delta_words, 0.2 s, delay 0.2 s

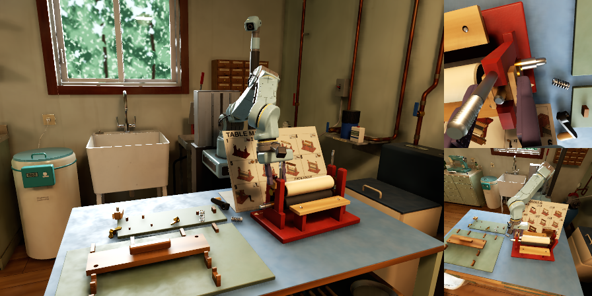R 152 293 804, 13 96 -23, -90 1 -44, 38. Base. Camera 454, 0 23 97, 100 -1 0

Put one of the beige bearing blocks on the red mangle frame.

R left 2 up 2 near 1 B500500500
